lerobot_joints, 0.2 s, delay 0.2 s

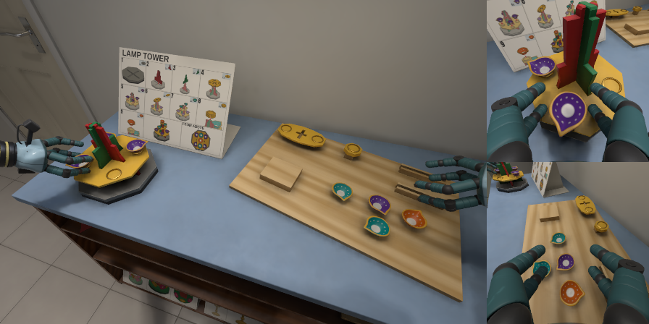R joints 2 47 27 100 92 -86 39, 487 -385 960, 53 62 -58, 77 -64 0, 63, tips 19 -40 131, 19 40 131, -19 40 131, -19 -40 131. L joints 42 66 -35 54 124 -68 12, 577 478 903, 57 -58 -58, -71 -70 0, 64, tips 19 40 131, 19 -40 131, -19 -40 131, -19 40 131. Torso joints 650. Base. Head 3 45. Camera 134 5 1353, 70 4 -71, 5 -100 0
{"right_j1.pos": 2.2, "right_j2.pos": 46.7, "right_j3.pos": 27.2, "right_j4.pos": 99.6, "right_j5.pos": 92.1, "right_j6.pos": -86.3, "right_j7.pos": 38.5, "right_grip.pos": 57, "right_thumb_x.pos": 18.6, "right_thumb_y.pos": -39.8, "right_thumb_z.pos": 131.1, "right_index_x.pos": 18.6, "right_index_y.pos": 39.6, "right_index_z.pos": 131.2, "right_middle_x.pos": -18.6, "right_middle_y.pos": 40.0, "right_middle_z.pos": 130.8, "right_ring_x.pos": -18.6, "right_ring_y.pos": -39.8, "right_ring_z.pos": 131.2, "left_j1.pos": 41.7, "left_j2.pos": 65.8, "left_j3.pos": -35.5, "left_j4.pos": 54.4, "left_j5.pos": 123.5, "left_j6.pos": -67.7, "left_j7.pos": 12.0, "left_grip.pos": 57, "left_thumb_x.pos": 18.6, "left_thumb_y.pos": 39.8, "left_thumb_z.pos": 131.3, "left_index_x.pos": 18.6, "left_index_y.pos": -40.0, "left_index_z.pos": 131.1, "left_middle_x.pos": -18.6, "left_middle_y.pos": -40.3, "left_middle_z.pos": 130.8, "left_ring_x.pos": -18.6, "left_ring_y.pos": 40.1, "left_ring_z.pos": 131.2, "t1.pos": 650.1, "forward.pos": 0.0, "left.pos": 0.0, "turn_left.pos": 0.0, "pan.pos": 3.0, "tilt.pos": 45.0}

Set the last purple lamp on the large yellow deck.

{"right_j1.pos": -2.3, "right_j2.pos": 42.7, "right_j3.pos": 27.2, "right_j4.pos": 106.3, "right_j5.pos": 84.4, "right_j6.pos": -78.8, "right_j7.pos": 46.2, "right_grip.pos": 58, "right_thumb_x.pos": 18.6, "right_thumb_y.pos": -40.8, "right_thumb_z.pos": 131.1, "right_index_x.pos": 18.6, "right_index_y.pos": 39.7, "right_index_z.pos": 131.1, "right_middle_x.pos": -18.6, "right_middle_y.pos": 40.3, "right_middle_z.pos": 130.8, "right_ring_x.pos": -18.6, "right_ring_y.pos": -40.8, "right_ring_z.pos": 131.2, "left_j1.pos": 42.5, "left_j2.pos": 67.0, "left_j3.pos": -35.3, "left_j4.pos": 56.5, "left_j5.pos": 123.2, "left_j6.pos": -68.1, "left_j7.pos": 14.2, "left_grip.pos": 57, "left_thumb_x.pos": 18.6, "left_thumb_y.pos": 40.0, "left_thumb_z.pos": 131.3, "left_index_x.pos": 18.6, "left_index_y.pos": -40.0, "left_index_z.pos": 131.4, "left_middle_x.pos": -18.6, "left_middle_y.pos": -40.4, "left_middle_z.pos": 130.7, "left_ring_x.pos": -18.6, "left_ring_y.pos": 40.3, "left_ring_z.pos": 131.2, "t1.pos": 650.1, "forward.pos": 0.0, "left.pos": 0.0, "turn_left.pos": 0.0, "pan.pos": 3.0, "tilt.pos": 45.0}
